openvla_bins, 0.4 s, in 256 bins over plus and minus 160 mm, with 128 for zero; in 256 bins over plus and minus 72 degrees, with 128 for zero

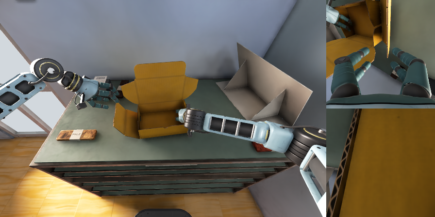R 112 28 675, 1 -4 100, -100 7 1, 13, tips 19 -16 127, 19 13 127, -19 9 128, -19 -11 130. L -221 -36 552, 53 34 78, -83 39 39, 47, tips 18 32 131, 19 -32 131, -19 -32 131, -19 32 131. Base. Head 0 48. Camera 1363, 0 -67 -74

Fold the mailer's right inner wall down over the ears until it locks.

128 128 128 128 128 128 29 128 128 128 128 128 128 128 128 128 128 128 128 103 135 162 129 136 120 109 128 128 128 128 128 128 128 128 128 128 128 128 128 128 128 128 128
